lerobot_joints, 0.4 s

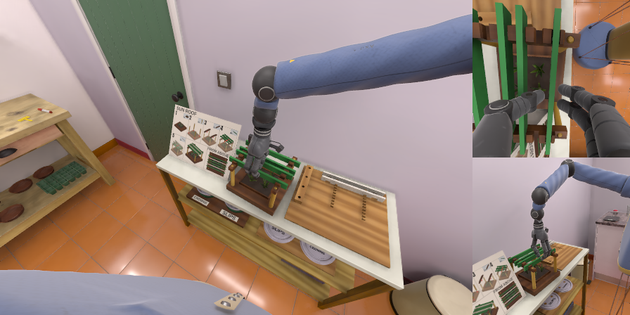R joints 108 3 -108 107 -68 14 21, 601 184 197, -3 1 -100, -99 13 3, 23, tips 0 -24 176, 15 22 178, -15 22 178. Torso joints 747. Base. Camera 130 36 745, 63 33 -71, 46 -89 0
{"j1.pos": 108.2, "j2.pos": 2.7, "j3.pos": -107.8, "j4.pos": 106.7, "j5.pos": -68.0, "j6.pos": 14.1, "j7.pos": 21.1, "grip.pos": 15, "thumb_x.pos": 0.0, "thumb_y.pos": -23.6, "thumb_z.pos": 176.3, "index_x.pos": 15.2, "index_y.pos": 21.6, "index_z.pos": 177.6, "middle_x.pos": -15.2, "middle_y.pos": 22.0, "middle_z.pos": 177.7, "t1.pos": 747.0, "forward.pos": 0.0, "left.pos": 0.0, "turn_left.pos": 0.0}

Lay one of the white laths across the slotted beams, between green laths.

{"j1.pos": 109.9, "j2.pos": 3.2, "j3.pos": -106.8, "j4.pos": 107.0, "j5.pos": -68.5, "j6.pos": 15.9, "j7.pos": 21.1, "grip.pos": 13, "thumb_x.pos": 0.0, "thumb_y.pos": -20.6, "thumb_z.pos": 176.3, "index_x.pos": 15.2, "index_y.pos": 18.6, "index_z.pos": 177.6, "middle_x.pos": -15.2, "middle_y.pos": 19.3, "middle_z.pos": 177.7, "t1.pos": 747.3, "forward.pos": 0.0, "left.pos": 0.0, "turn_left.pos": 0.0}
